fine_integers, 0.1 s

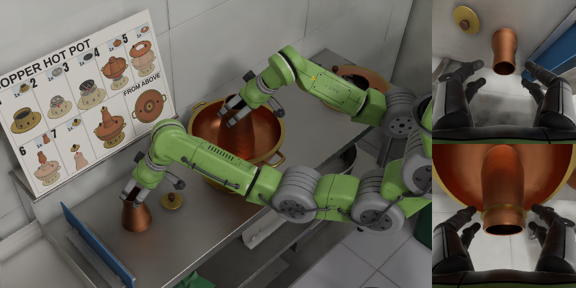R 630 51 245, 55 0 -84, 2 100 1, 94, tips 18 -55 147, 18 55 146, -18 55 146, -18 -55 147. L 701 375 151, 42 9 -90, -21 98 0, 70, tips 19 43 146, 18 -43 147, -18 -43 146, -18 42 146. Base. Camera -30 956 1234, 45 -55 -71, -78 -63 0
62963,5093,24471,324,25618,66,9395,1810,-5498,14652,1842,5497,14634,-1842,5511,14635,-1842,-5483,14697,70065,37486,15068,-2913,26850,591,6973,1863,4302,14641,1842,-4271,14657,-1842,-4278,14639,-1842,4231,14622,0,0,0

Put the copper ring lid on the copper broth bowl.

61456,5027,26775,324,25616,64,9386,1805,-5513,14650,1842,5465,14639,-1842,5500,14708,-1842,-5443,14691,70091,37488,15067,-2911,26852,599,7030,1862,4324,14642,1842,-4307,14658,-1842,-4313,14640,-1842,4262,14624,-2,-6,1
